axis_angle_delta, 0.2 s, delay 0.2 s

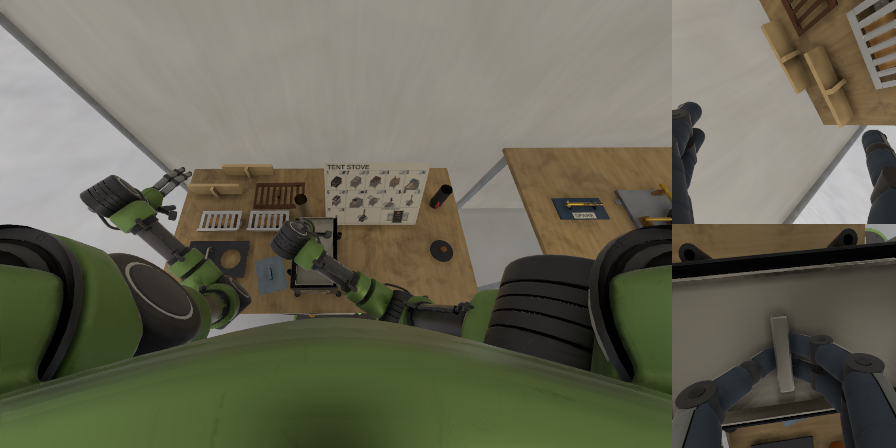R 333 80 223, -9 -16 -98, -100 1 9, 5, tips 0 -12 144, 12 10 146, -12 10 146. L 488 519 346, 76 -11 -64, -49 56 -67, 126, tips 0 75 145, 12 -74 147, -12 -74 147. Base. Head 0 66. Camera 93 3 970, 41 0 -91, 0 -100 0

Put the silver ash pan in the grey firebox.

right position: -0.1 0.2 -7.5; rotation: 0.99 0.06 0.15 0.5; gripper: 0.0; thumb: 0.0 2.8 -1.6; index: 0.0 -2.2 -1.2; middle: 0.0 -2.2 -1.2
left position: 0.0 -0.1 0.0
